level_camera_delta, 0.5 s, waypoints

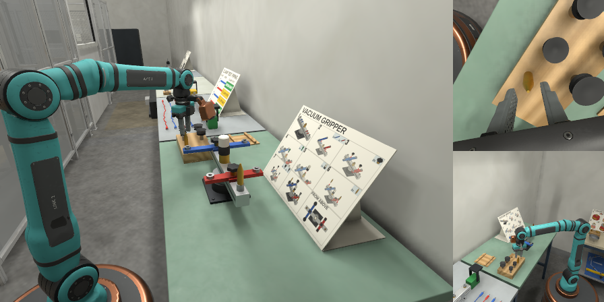R -191 395 1111, 0 100 0, 44 0 90, 34. Camera 513, -1 41 91, 100 2 0

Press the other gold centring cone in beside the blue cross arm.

R500553500
